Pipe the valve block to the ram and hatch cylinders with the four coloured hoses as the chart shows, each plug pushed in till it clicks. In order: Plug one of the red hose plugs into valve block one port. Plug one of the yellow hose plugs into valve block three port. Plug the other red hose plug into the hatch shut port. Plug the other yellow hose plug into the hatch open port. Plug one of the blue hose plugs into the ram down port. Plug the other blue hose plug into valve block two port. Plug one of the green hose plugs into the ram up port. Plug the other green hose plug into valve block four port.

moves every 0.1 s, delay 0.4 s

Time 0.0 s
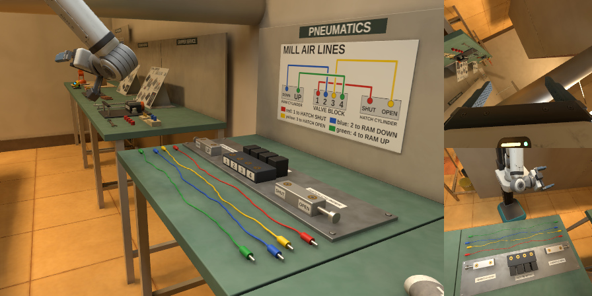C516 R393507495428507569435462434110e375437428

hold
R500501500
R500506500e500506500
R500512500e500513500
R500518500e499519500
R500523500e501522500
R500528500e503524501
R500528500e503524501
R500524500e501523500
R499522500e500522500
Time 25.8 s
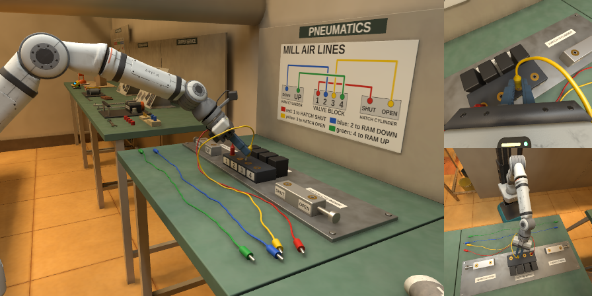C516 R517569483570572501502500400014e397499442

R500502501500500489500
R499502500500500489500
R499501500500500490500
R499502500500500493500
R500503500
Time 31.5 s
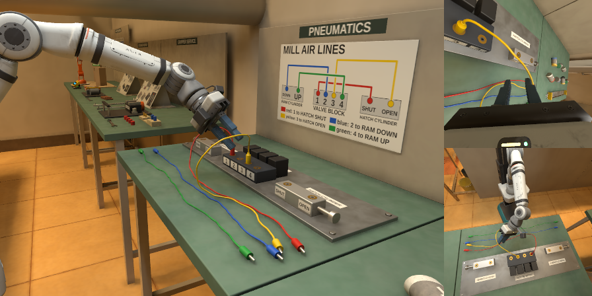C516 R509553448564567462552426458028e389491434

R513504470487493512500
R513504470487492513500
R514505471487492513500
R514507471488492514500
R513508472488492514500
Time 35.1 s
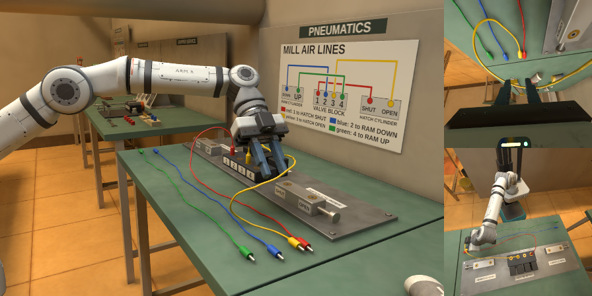C516 R525556403527571435593500538029e418516425

R494494511
R490486519
R487479524
R486470525
R487465523
R490465517
R493469512
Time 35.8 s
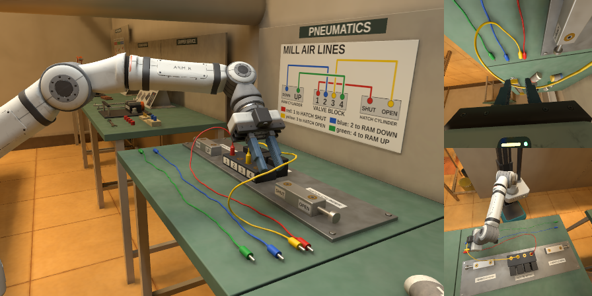C516 R522553408527571435592500538029e415513428

R496476507
R498485504
R499494502
hold
hold
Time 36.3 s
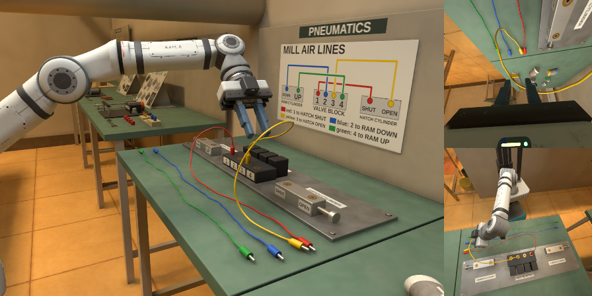C516 R517536418527571435592500538029e413512432

R500499500
hold
hold
hold
R495500501
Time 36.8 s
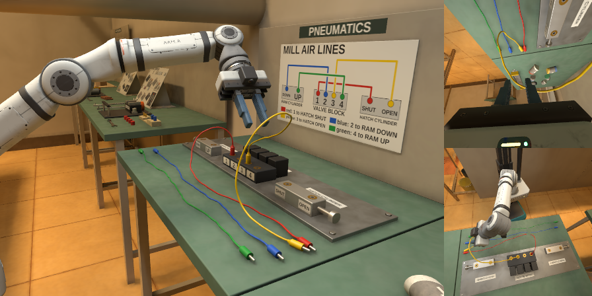C516 R517534419527571435593500538029e414513433

R489501503
R479501506
R471503508
R466506510
R465508512
R467512514
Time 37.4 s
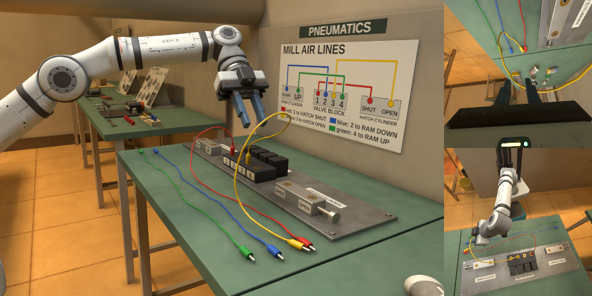C516 R514534419527571435593500538029e409507432

R468514514
R470517515
R472518516
R476519516
R480517513
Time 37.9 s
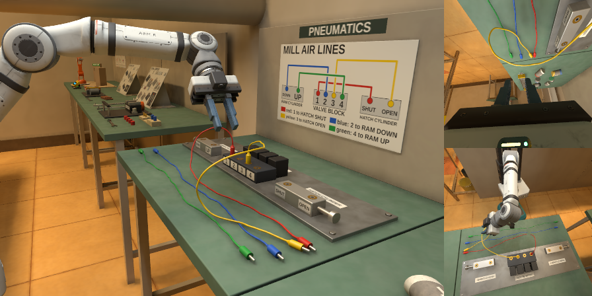C516 R497538425527571435592500538029e393492432

R486513509
R491508506
hold
R498501501
hold
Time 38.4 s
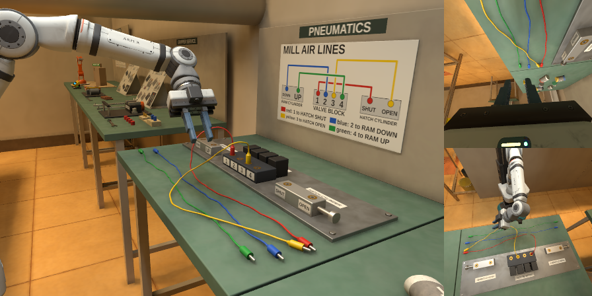C516 R485547432527571434592500538029e386488433

hold
hold
hold
R506501496
R513504491499499500500
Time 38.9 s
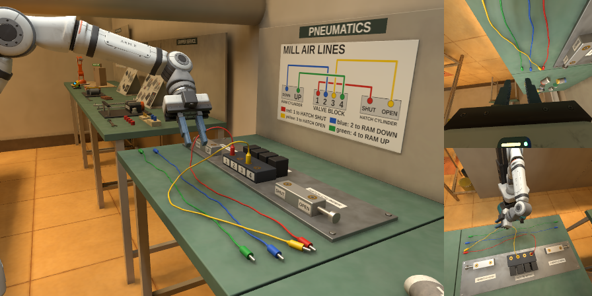C516 R483549433527571435593500538029e385488434

R525508483499498499500
R534511477498498499500
R540513472498497499500
R543515472498497499500
R542515472498497499500
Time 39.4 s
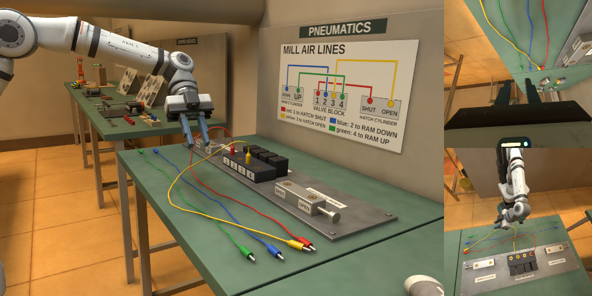C516 R487550431527570434592500539029e388490433

R542516472499496499500
R542518472499496499500
R541520472499497499500
R539525474499497499500
R537528475499496499500
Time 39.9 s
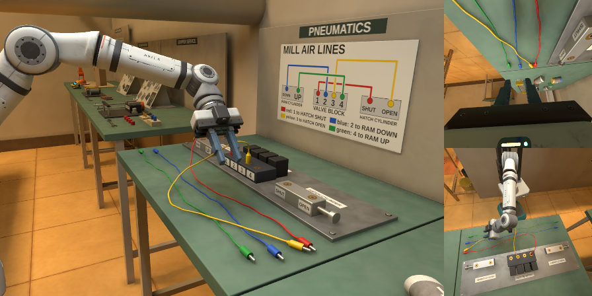C516 R507557417531568434591501542029e403500430

R531529479
R525529484500497499500
R516523490
R509514494
R504506498500499500500
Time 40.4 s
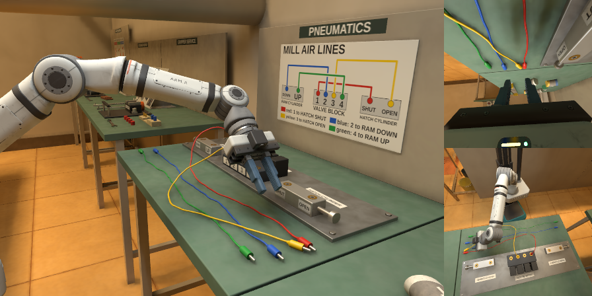C516 R527569404535567435588500548029e417515426

hold
hold
hold
hold
R502502496501500500484
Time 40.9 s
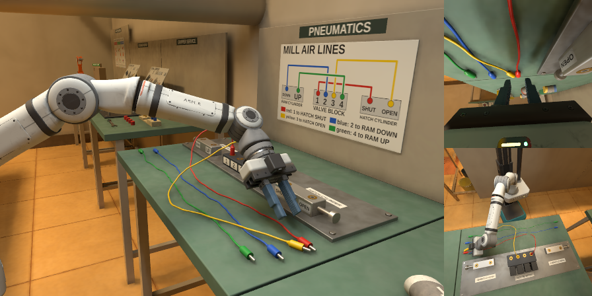C516 R533578400537567436587500550029e421521424

R504506492503500501500
R506512488503500502500
R507515487503501502500
R506516490
R504514492
R501511497
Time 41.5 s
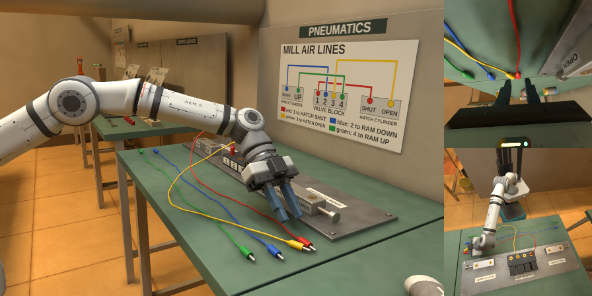C516 R534580398536569438587500550018e423523422

R501507498
hold
R500500500
hold
R500500501500500500494
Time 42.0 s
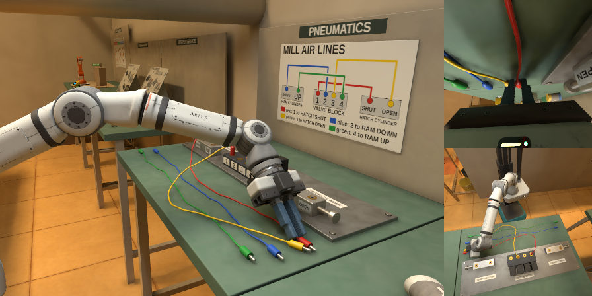C516 R536586394535571438587500549013e425527421

R500500500
hold
hold
R500500500500500500497
hold
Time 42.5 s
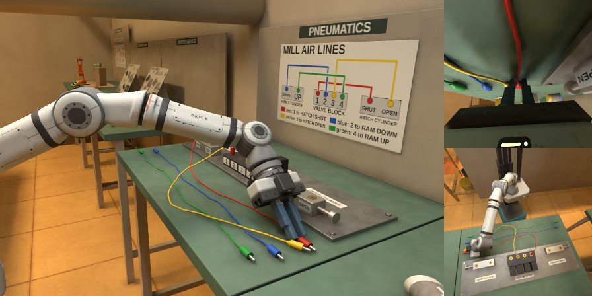C516 R536587394535571438587500549009e425528421

hold
R500500500500500500504
hold
hold
hold
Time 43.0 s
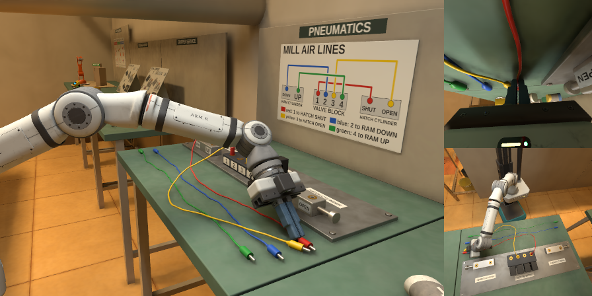C516 R536586394535571438587500549002e425527421

hold
R499499503
R499498508
R498498514
R498499517
R498500516
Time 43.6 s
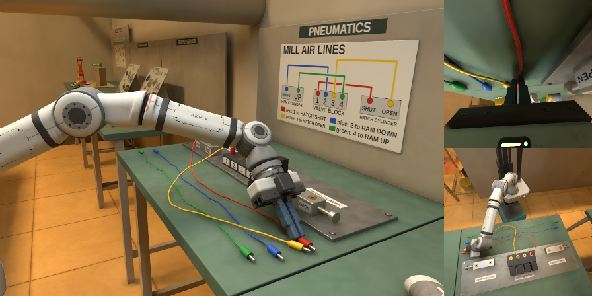C516 R536586394535571438587500549004e425527421

R499501512500500500525
R499501506
R500501502
R500500500
hold
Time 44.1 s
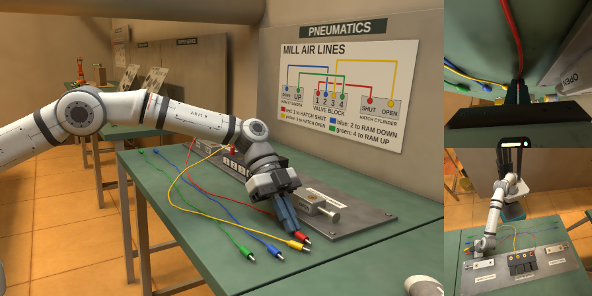C516 R536586401535571438587500549004e425528425

hold
hold
hold
R501499498
R502499495500501500500
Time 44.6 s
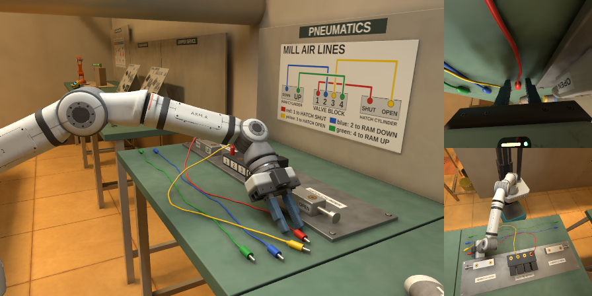C516 R535586402535571438587500549029e425528425

R503499492500502500500
R504500491500503500500
R504501491500503500500
R505501491500503500500
R504501493
R503500495500501500500
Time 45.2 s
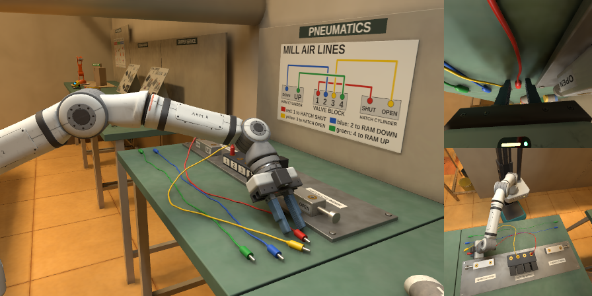C516 R536586400534571438588500548029e426530424

hold
hold
hold
R500500500500500500471
hold
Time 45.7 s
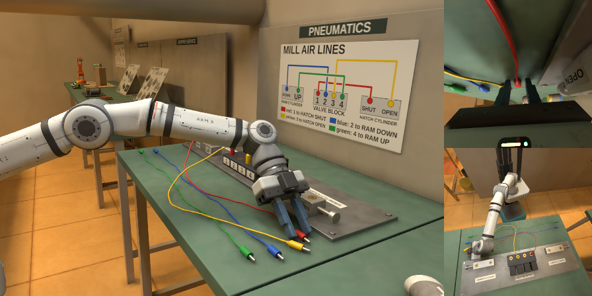C516 R538587397531571437590500544029e428535423

hold
hold
hold
hold
hold
hold
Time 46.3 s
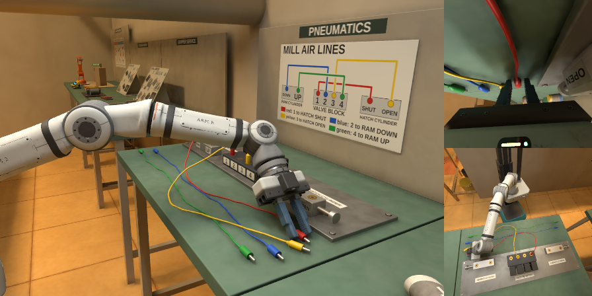C516 R538587397531571437590500544015e428535423

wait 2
R500494500501499498500
R501488500502498496500
R502483501505495492500
R502483504508492489500
R502482505510491487500
R501481507512491487500
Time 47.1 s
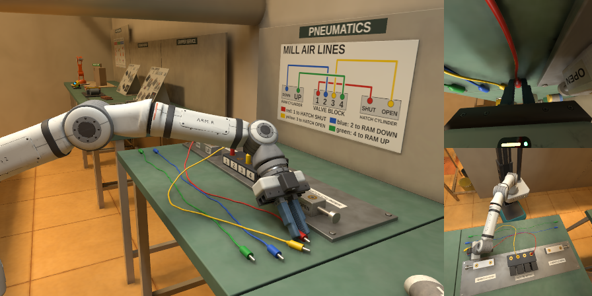C516 R539586397533571437589498545014e427532422

R501481507514492488500
R500480507515492489500
R500481508516493491500
R500482509517493492500
R499481509518494493500
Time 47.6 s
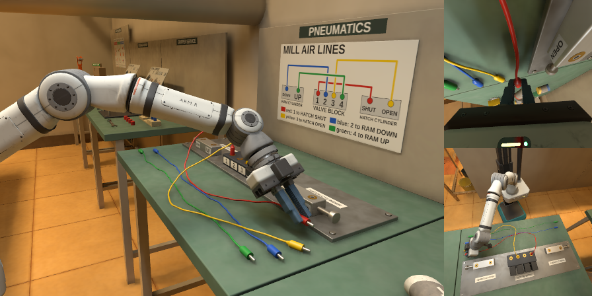C516 R540577399554571454580474554014e417513418

R498481509518494495500
R497482511519495497500
R496483513519496498500
R494484515520497499500
R493486517520497500500
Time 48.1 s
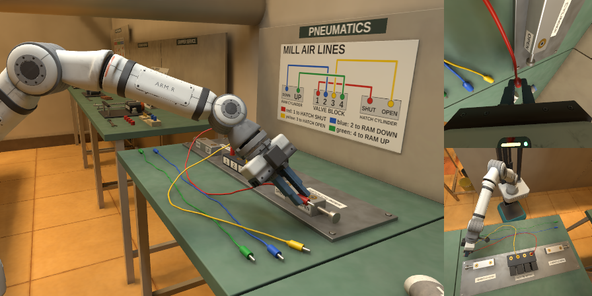C516 R539568404568571482568447550014e409503412

R492489519520498502500
R491491519520499504500
R490493520520500506500
R490496521519500507500
R490498522518501508500
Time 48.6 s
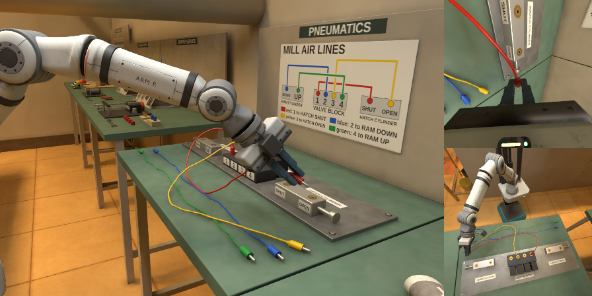C516 R537560411570571510564431534014e404499408

R490500521518502509500
R491501521517503510500
R493503521516504510500
R496504521516505511500
R498506520515506512500
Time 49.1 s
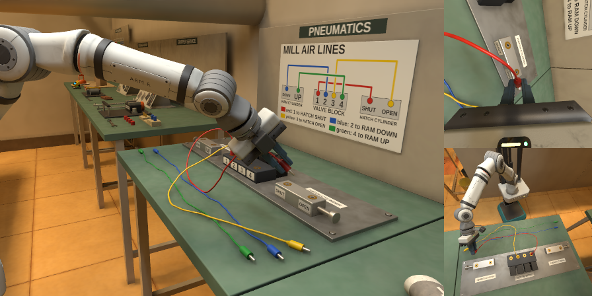C516 R532557421562571533572432510014e404499407

R502507518514506513500
R504508517513507513500
R507508514513508512500
R509509513512509512500
R510509511512510513500
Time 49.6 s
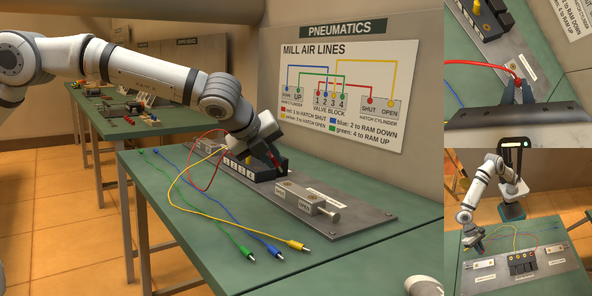C516 R529559432552571547584448486014e408502408

R510510510511510513500
R510509508511511513500
R511508507510511512500
R511507506508511511500
R509507505507510509500
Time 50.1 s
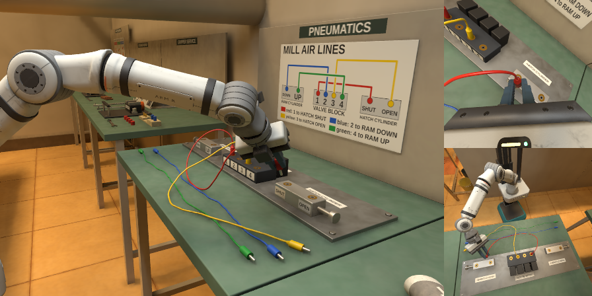C516 R533564439544571555589473463014e416512409

R507505504505507506500
R505503503503504504500
R503502502501502502500
hold
hold
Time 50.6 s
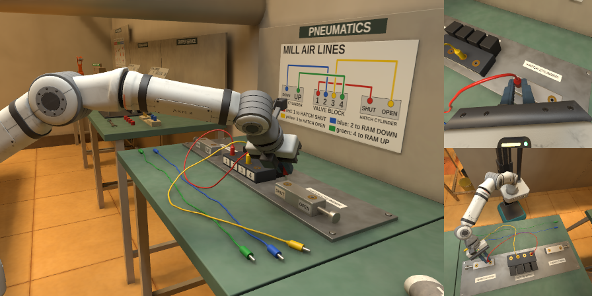C516 R538568442541571558583497445014e422520410

hold
R500502501502500499500
R500503502503500499500
R500504501502500499500
R500504500
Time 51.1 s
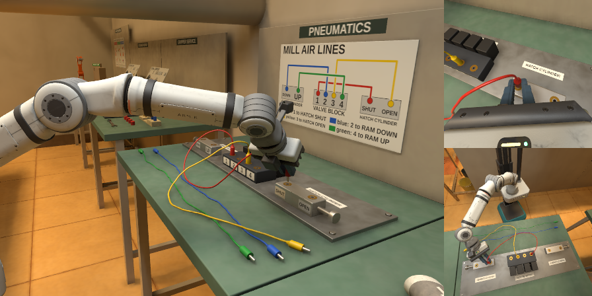C516 R539569442541571558582500443014e423522410

R500504500
R499505500
R499506500
R500507500
R500511500499500501500
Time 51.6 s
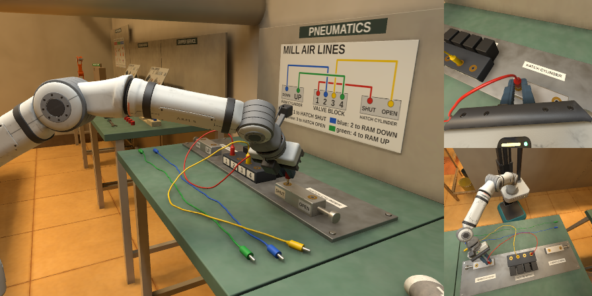C516 R540571443541569560582500443014e423522410

R500515500
R500517500498500502500
R500517499
R500517499497500503500
hold
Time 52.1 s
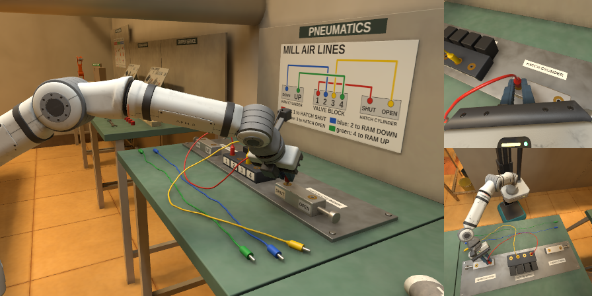C516 R539573443542569560582500443014e423522410

R500508499498500502500
R500504499500500501500
R500502499
R500500500
hold
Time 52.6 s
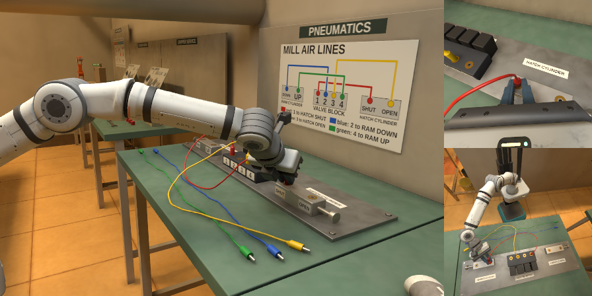C516 R539574443542569559582500443014e423522410

hold
hold
R500500499500500500515
hold
hold
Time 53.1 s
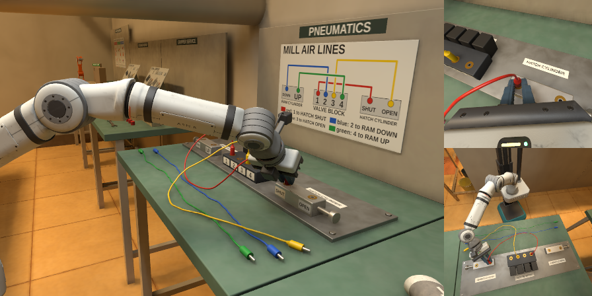C516 R539574443541569559582500443014e423522410

hold
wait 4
R497495496499499498500
R494490492497499496500
R492485487494498493500
R492485486490496490500
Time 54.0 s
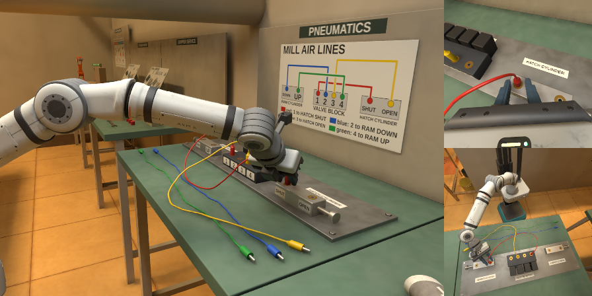C516 R539575443541569559582500443029e423522410

R494487486487495487500
R495487487486495486500
R495488488486495487500
R494488488485496488500
R494489487484496489500
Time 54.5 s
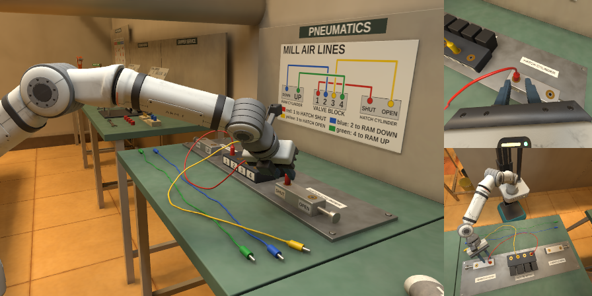C516 R536569437548570553584481448029e416512409

R494489487483495489500
R494490486483495491500
R494490486483495491500
R494489486482495492500
R494491485482495493500
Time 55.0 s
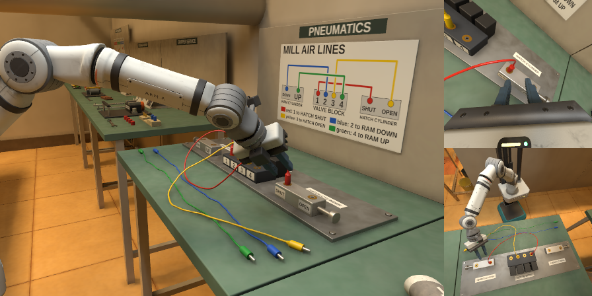C516 R534563431560570539580452464029e408502410

R494492485482495494500
R493493483481495495500
R494494483481495495500
R494496482481495496500
R495500481481495498500
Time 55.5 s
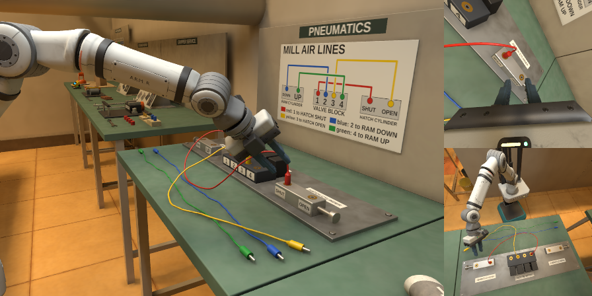C516 R531558423567571523574434490029e401496410

R496502481481495499500
R497505482480495499500
R497508483480495500500
R497510484481495501500
R498511485481495502500
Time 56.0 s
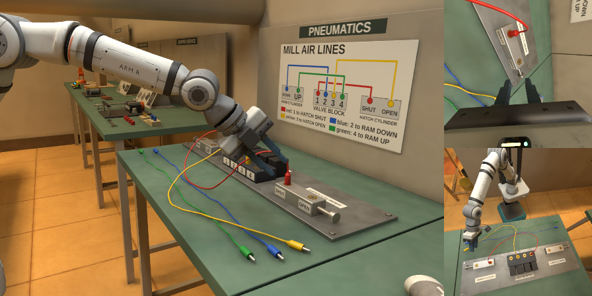C516 R528557414570572505570431520029e397493411

R498513486481494503500
R498514487481494504500
R497514487481495505500
R498513488481495506500
R498514489482495507500
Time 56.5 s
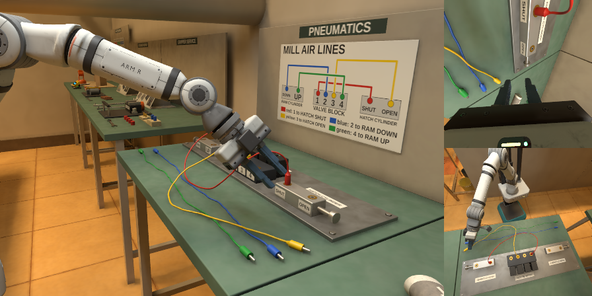C516 R527562406569572488567444548029e398493412

R498515489483495508500
R497515489483495508500
R498516491483494509500
R498515492485495509500
R498512493487496508500
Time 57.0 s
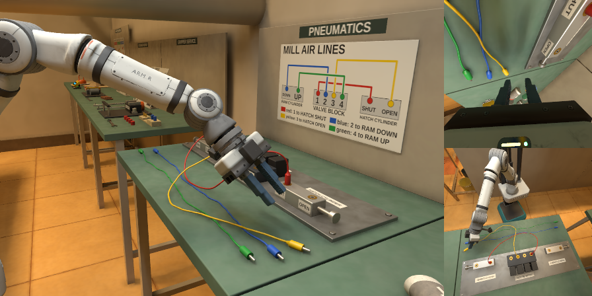C516 R526569400563572471566470569029e401496413

R498510494491497506500
R499507496495498504500
R499504498
hold
hold
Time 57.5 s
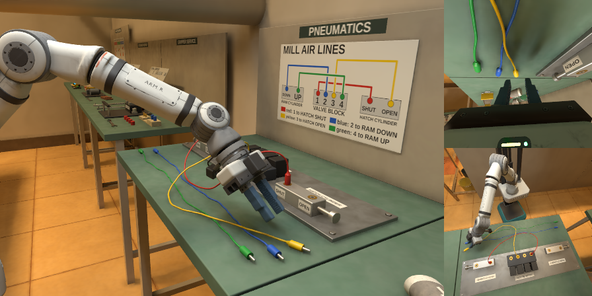C516 R525576396556572458562497578029e406500415

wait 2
R505503496
R510507492
R516513487
R518515485499500500500
R517516486
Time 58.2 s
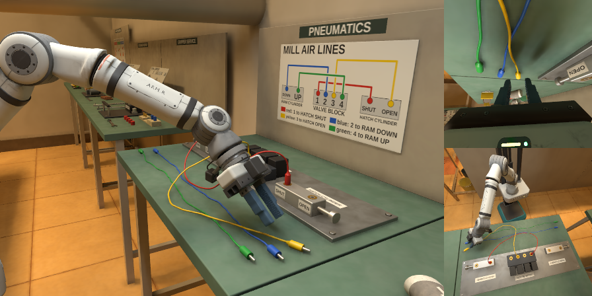C516 R524577395555572458562499579029e407501415

R514515489
R509510493
R505506496
R502503498
hold
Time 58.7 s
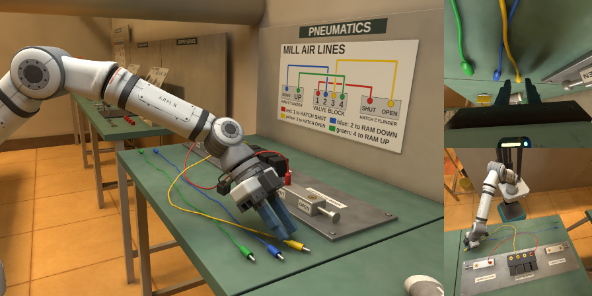C516 R532584389554572457562500579029e414509412

R500500500
R500500501500500500471
hold
hold
hold
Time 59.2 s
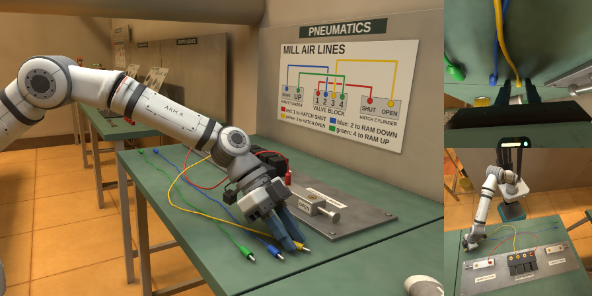C516 R534587387555572457562500579029e416511412

hold
hold
hold
hold
R500493500502500498500
R500487500504501497500
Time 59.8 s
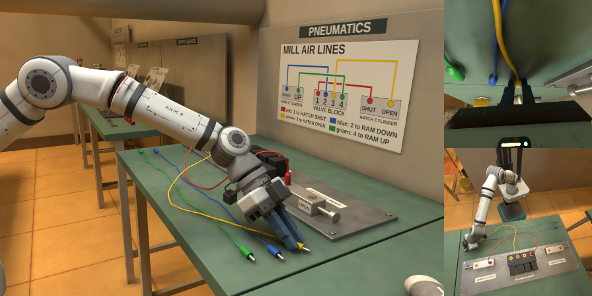C516 R534587388555572457562500579014e416511412

R500482501509501494500
R501482503513501492500
R500481504516501490500
R500480505518502491500
R500481505519503492500
R500481504519503493500
R499481505519503494500
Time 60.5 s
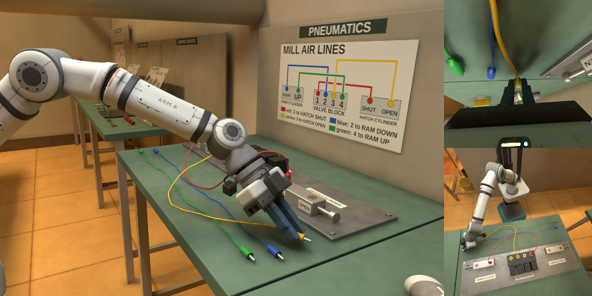C516 R535580388561572466562484577014e411506409

R499480506519503495500
R499481506519504497500
R499482507520505498500
R499482508520505499500
R499482509520505499500
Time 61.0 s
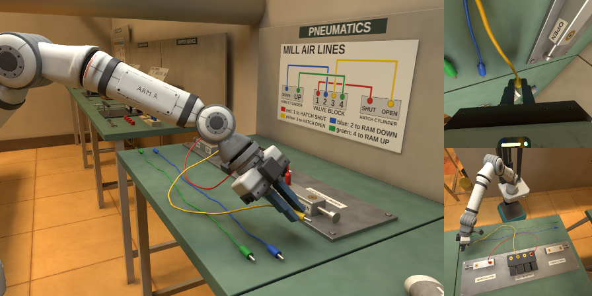C516 R535570391569571486562452562013e405500405

R499484512520506500500
R499488515519506501500
R499491517519506503500
R499493518519507504500
R500496519519507504500
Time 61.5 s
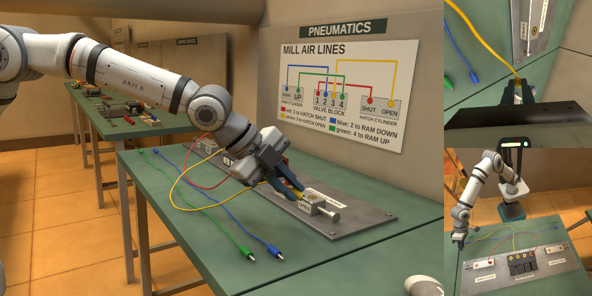C516 R534561395570571505565433537013e403498403

R501499519518508504500
R503501518518508505500
R504503518517508506500
R506505517517509506500
R507505515517509506500
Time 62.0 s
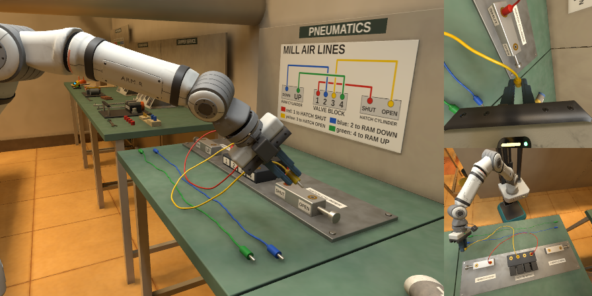C516 R534557404568571520571430505013e403498403

R509506513517509507500
R510506512516510507500
R510507511515510508500
R510506510515511508500
R510507509515511508500
